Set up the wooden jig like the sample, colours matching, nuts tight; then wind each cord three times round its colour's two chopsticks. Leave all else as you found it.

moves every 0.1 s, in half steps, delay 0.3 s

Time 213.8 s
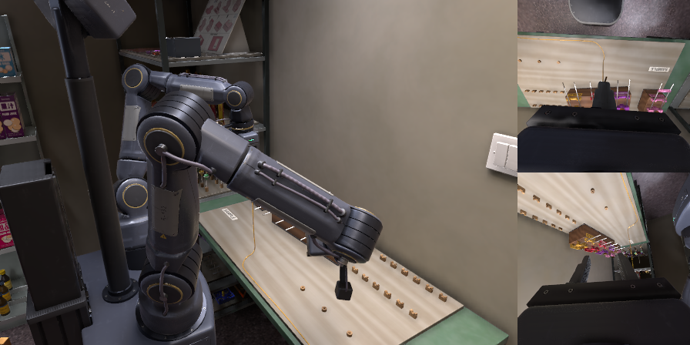C522 R531612416497562579400501496050e466534375 L485602503506600503454500589000e407537525

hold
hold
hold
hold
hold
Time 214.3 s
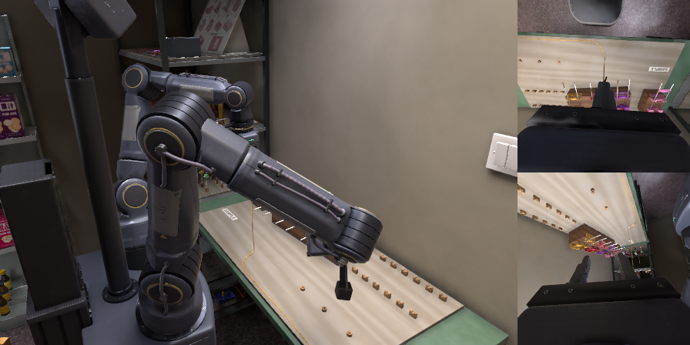C522 R531612416497562579400501496050e466534375 L485602503506600503454500589000e407537525

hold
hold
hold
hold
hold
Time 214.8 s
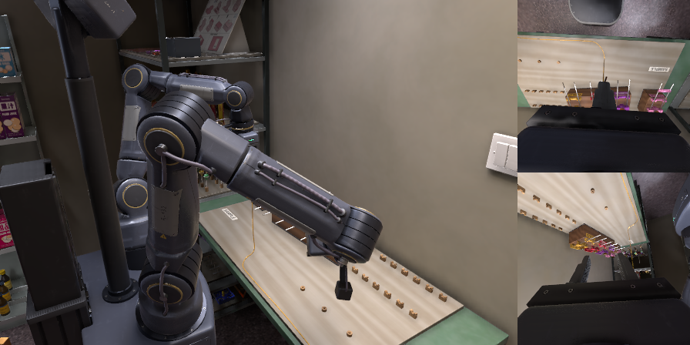C522 R531612416497562579400501496050e466534375 L485602503506600503454500589000e407537525

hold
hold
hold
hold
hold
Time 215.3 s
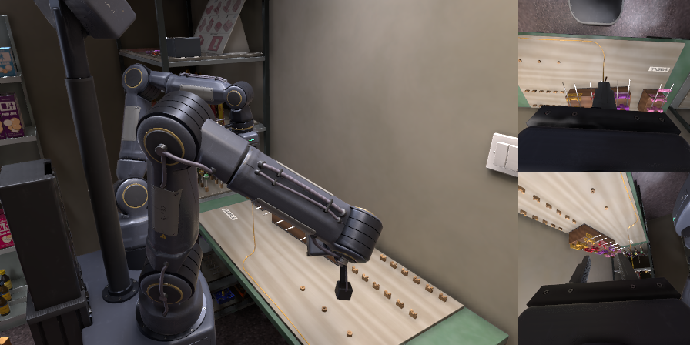C522 R531612416497562579400501496050e466534375 L485602503506600503454500589000e407537525

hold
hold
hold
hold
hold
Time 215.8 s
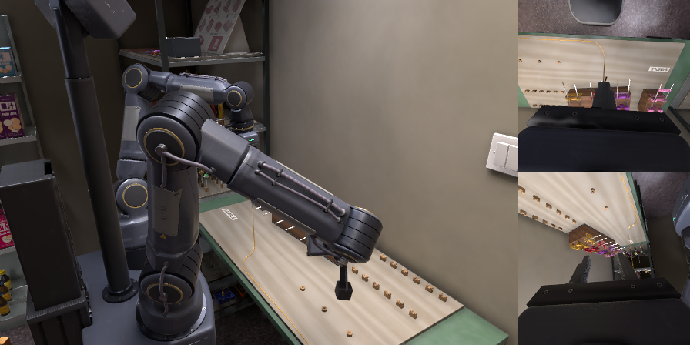C522 R531612416497562579400501496050e466534375 L485602503506600503454500589000e407537525

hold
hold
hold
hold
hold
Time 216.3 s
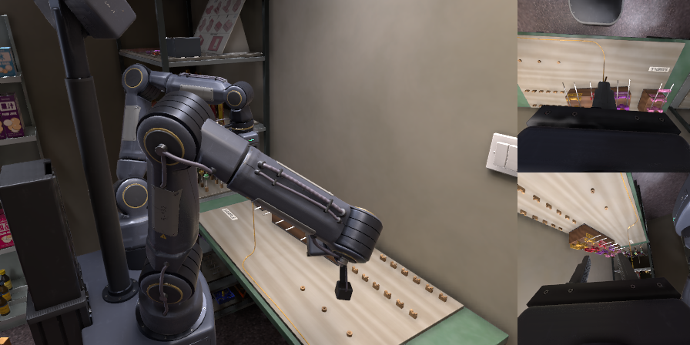C522 R531612416497562579400501496050e466534375 L485602503506600503454500589000e407537525

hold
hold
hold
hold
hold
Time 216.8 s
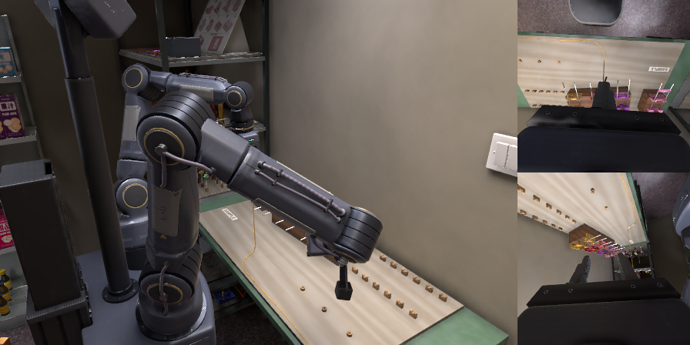C522 R531612416497562579400501496050e466534375 L485602503506600503454500589000e407537525

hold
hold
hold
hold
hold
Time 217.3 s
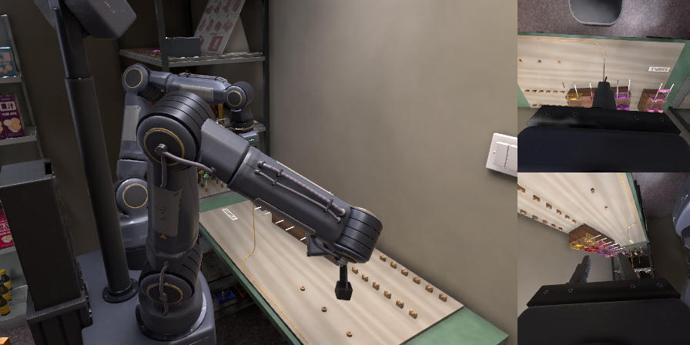C522 R531612416497562579400501496050e466534375 L485602503506600503454500589000e407537525

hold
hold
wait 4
L499484498502500496500
L499464496505500490500
L502428492510500482500
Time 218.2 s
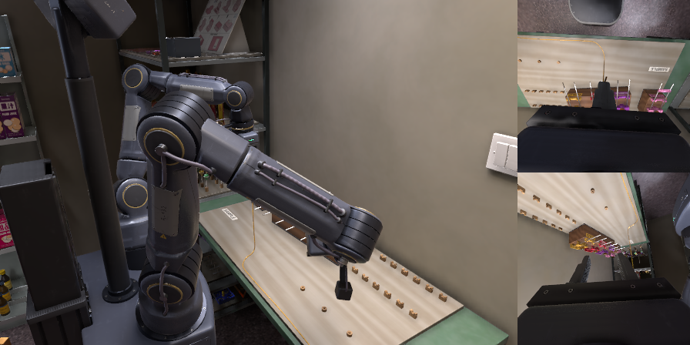C522 R531612416497562579400501496050e466534375 L485602503506600503454500589000e407537525

L505400490514500474500
L510374489517500467500
L508358487518498465500
L510348486521498462500
L507350486521500462500
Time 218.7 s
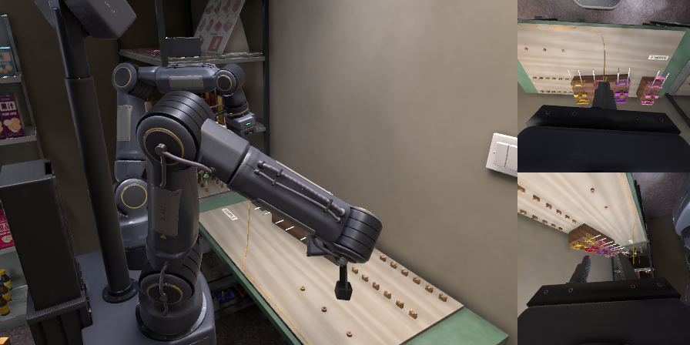C522 R531612416497562579400501496050e466534375 L486583501523597512454500589000e399535520

L510348486520500461500
L508348487520500461500
L510348486520500461500
L509350485521500462500
L509348485521498462500
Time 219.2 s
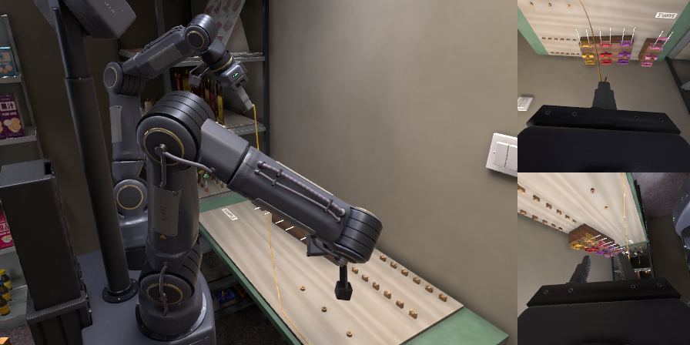C522 R531612416497562579400501496050e466534375 L489544498553580528454500589000e398533516

L510348486521498462500e563496468
L520348490521500460500e564496456
L534352494520502458500
L565364508521502455500
L594388520522504457500
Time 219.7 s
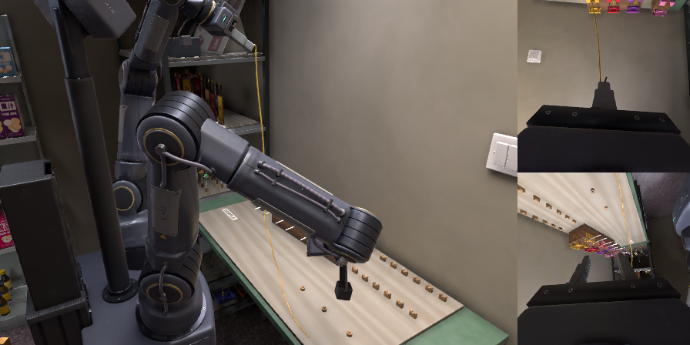C522 R531612416498562579400501496050e466534375 L492505494575553540453500588000e412532509

L621418536521506460500
L633448542519508464500
L633472547515506469500
L624494543512506475500
L593534533e533520540
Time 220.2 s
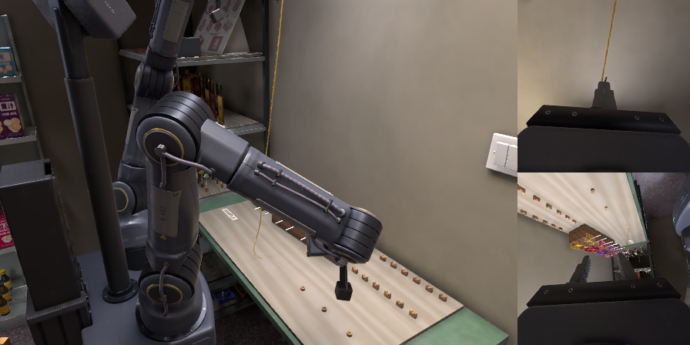C522 R531612416498562579400501496050e466534375 L520479501590514541458501591000e426534500

L563576523502502499500e503514563
L529614512497500509500e472506571
L512642507492498517500e461502561
L502652503490496521500e461502547
L501656502488496522500e471502536
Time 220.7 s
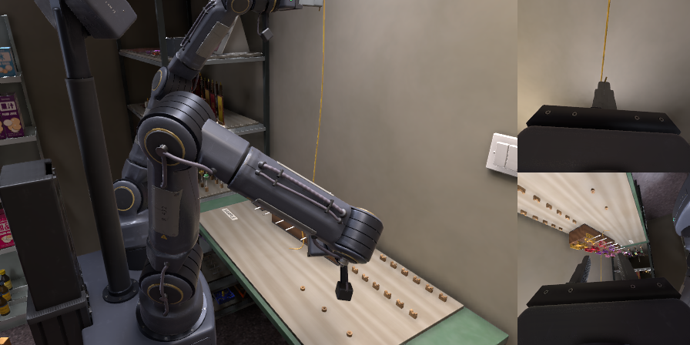C522 R531612416497562579400501496050e466534375 L538492507591509540459500591000e431538511

L501652502488496522500
L501654502489496524500
L501654502489496524500
L500650500489496524500
L500652500490494521500e518512517
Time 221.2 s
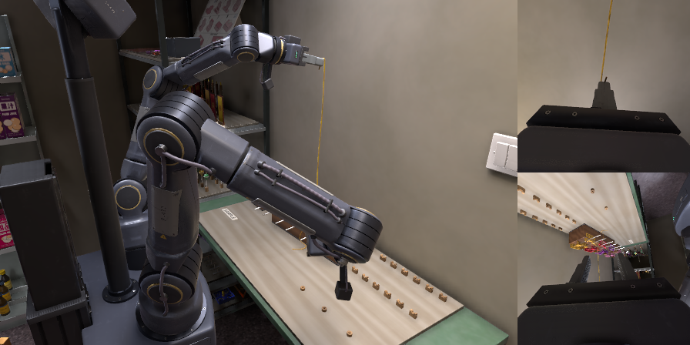C522 R531612416497562579400501496050e466534375 L539535508585531542456501590000e423538520

L498652501491494520500e525516517
L497648499492494517500e529518515
L493648497493494514500e531518511
L491648494493494512500e537520509
L490644495495494508500e543522508
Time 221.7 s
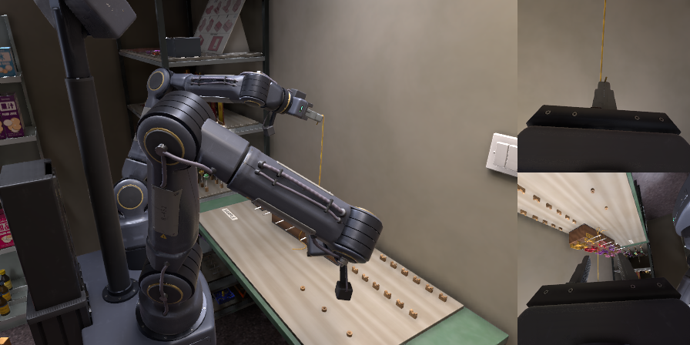C522 R531612416497562579400501496050e466534375 L539574508577548543451500587000e427541524

L488644493497494507500e551528505
L488648493496494505500e560536504
L489646490496494505500e568544501
L489642490496492505500e574550500
L495630482498494504500e576556491
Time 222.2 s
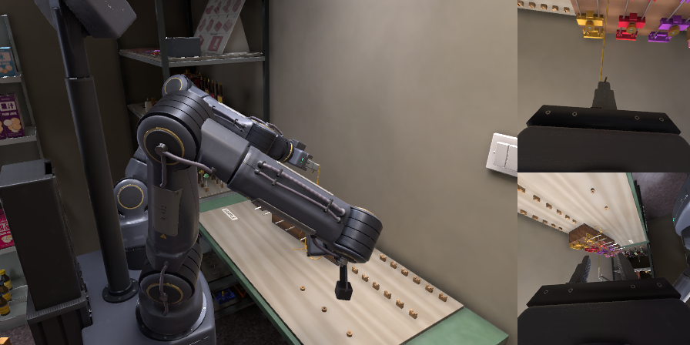C522 R531612416497562579400501496050e466534375 L537612506571554545446500584000e439548525

L504610469498496504500e576558481
L521576441
L537544418498498501500
L546528406
L544528407
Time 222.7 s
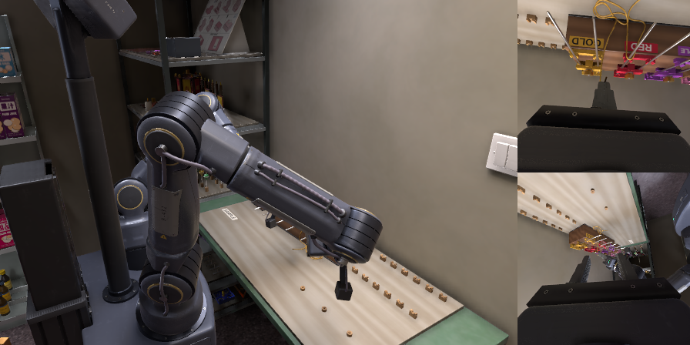C522 R531611416498562579400501496050e466534375 L539639499567557547443500582000e458561522

L532548417
L512572437
L494594458e543566463
L481600479
L468590506
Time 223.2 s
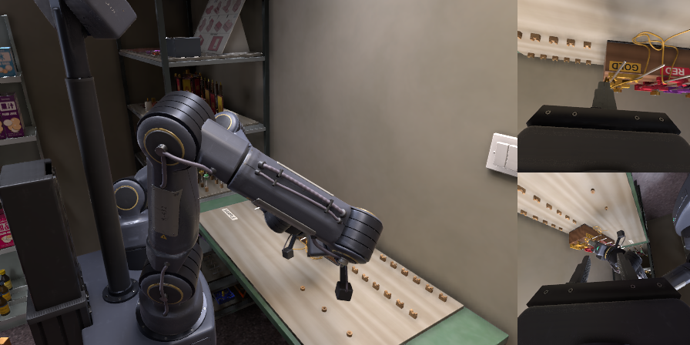C522 R531612416498562579400501496050e466534375 L548651478567558547442500582000e473573504

L459562529
L446534559
L436512582
L434500593
L437498586
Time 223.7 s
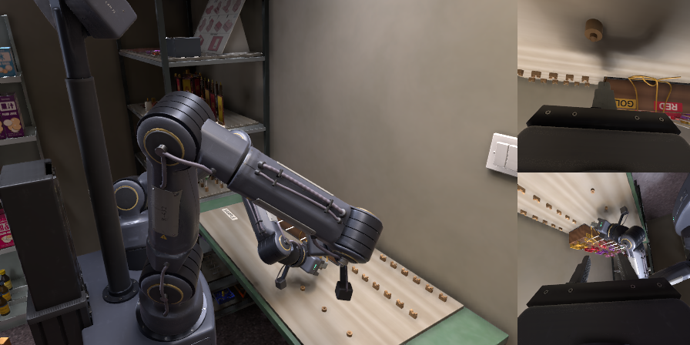C522 R531612416497562579400501496050e466534375 L539670483567557547442500582000e477583505

L449498569e472484556
L467498545
L484500520
L493498507
hold
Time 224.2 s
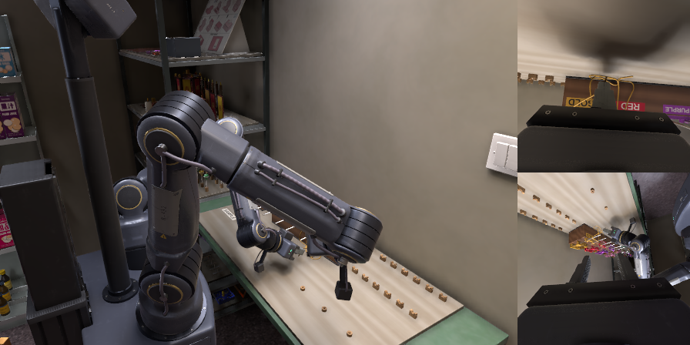C522 R531612416497562579400501496050e466534375 L526670500567558547443500582000e470577520

L498498501
hold
hold
hold
hold
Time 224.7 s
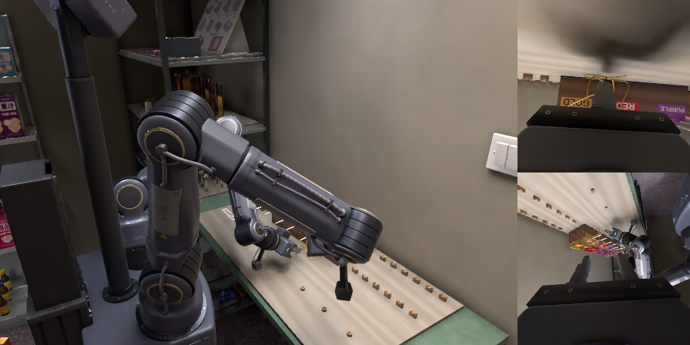C522 R531612416497562579400501496050e466534375 L526670501567558547442500582000e469577520

L502482503
L509462506502500499500
L517432511
L521412515
L528402510
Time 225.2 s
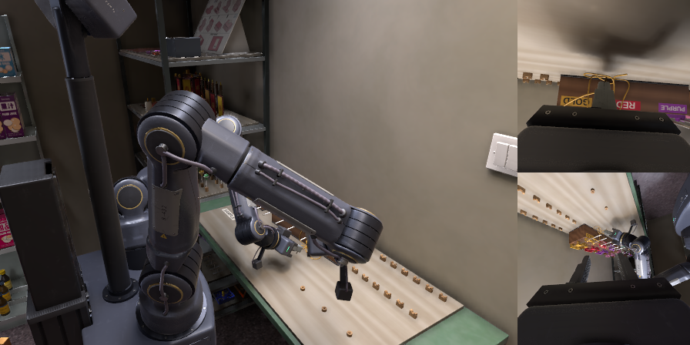C522 R531612416497562579400501496050e466534375 L527667501567557547442500582000e468574521

L532404498
L542430465
L547464433
L554486410
L553500406
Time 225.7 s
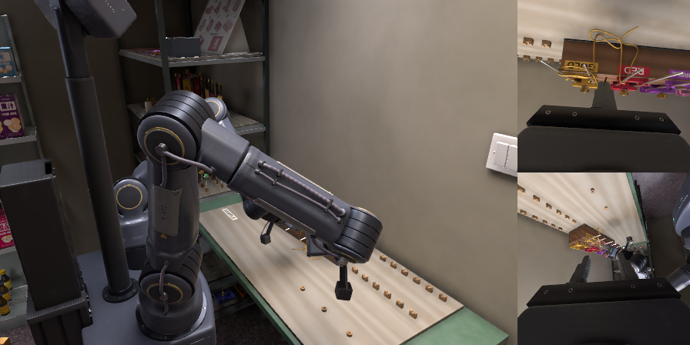C522 R531611416497562579400501496050e466534375 L535646501567557547442500582000e459562520

L542522415
L530544425
L509574451e544560457
L491594475e537564473
L476600496e530560488
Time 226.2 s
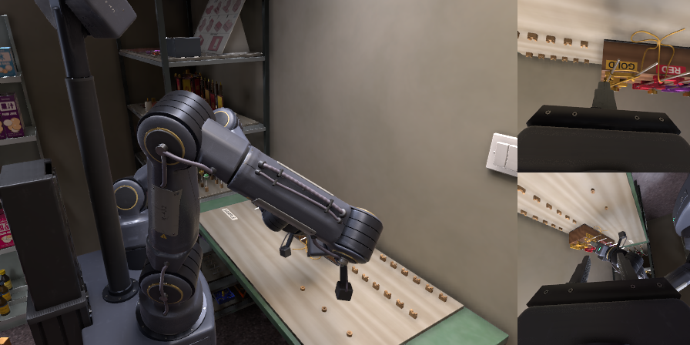C522 R531612416498562579400501496050e466534375 L548649479567557548442499582000e471570503

L467580512
L454550542
L443522570
L438504588
L436498589
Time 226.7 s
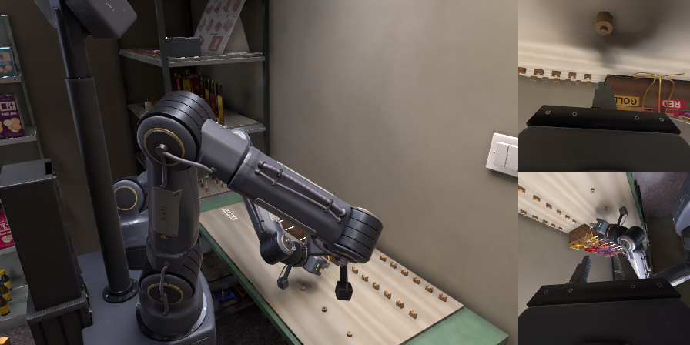C522 R531612416497562579400501496050e466534375 L542670479567557548442500582000e477582501

L447482580
L461462568
L486430545
L508406523
L524396504
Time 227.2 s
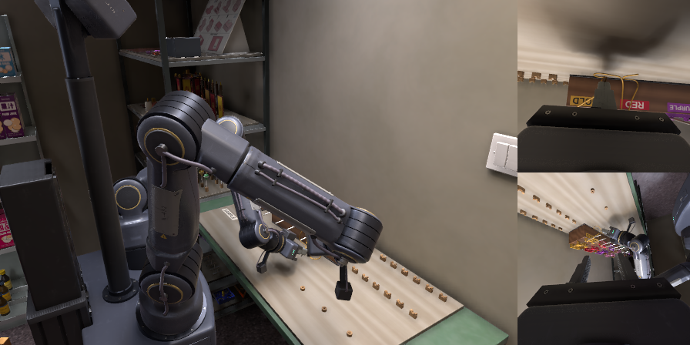C522 R531612416497562579400501496050e466534375 L528667499567557547443500582000e469573517

L531406489
L540438459
L551466428
L557490408e550532441
L553504408
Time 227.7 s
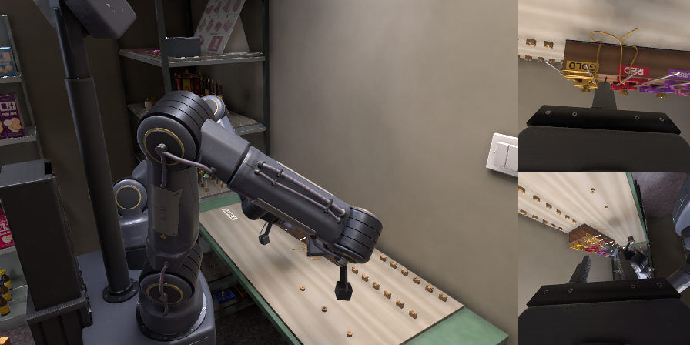C522 R531612416498562579400501496050e466534375 L536645497567557547442500582000e459559517

L542526418
L530544433
L514536462
hold
hold
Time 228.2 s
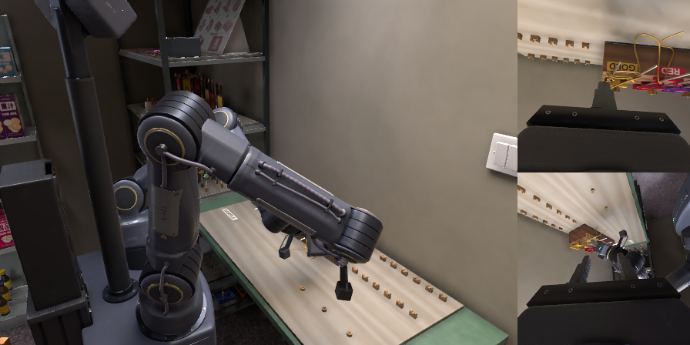C522 R531612416498562579400501496050e466534375 L547649478567557548442499582000e471569501

L497498502
hold
hold
L492544495
L484586494498500501500
